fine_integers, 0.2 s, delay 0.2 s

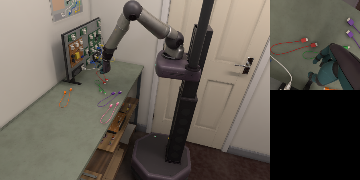R 567 -50 982, 78 -33 -54, -55 6 -83, 14, tips 15 27 124, 15 67 125, 6 44 74, -10 40 66, -22 39 60. Base. Camera 144 1252 1667, 9 -84 -53, -99 -15 7
56688,-5017,98207,-14913,18906,-11543,1354,1509,2671,12425,1512,6686,12543,634,4364,7431,-975,3979,6607,-2151,3880,6006,0,0,0

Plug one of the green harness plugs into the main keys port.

54700,1643,96200,-17909,18354,-7561,1297,1530,2615,12436,1494,6650,12535,628,4383,7443,-979,3976,6598,-2133,3873,6008,9,-5,1
